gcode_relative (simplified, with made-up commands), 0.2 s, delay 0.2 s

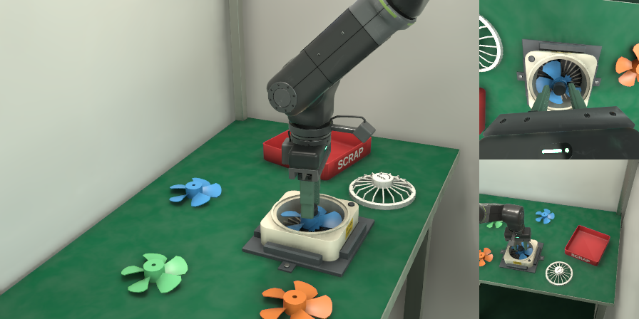R 529 -78 65, 0 0 -100, -18 98 0, 37. Camera 189 752 584, 45 -78 -43, -88 -47 -5

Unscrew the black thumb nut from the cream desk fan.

G91 G1 X-0.3 Y0.3 Z-0.1 A0.0 B-0.2 C0.0 S0.0
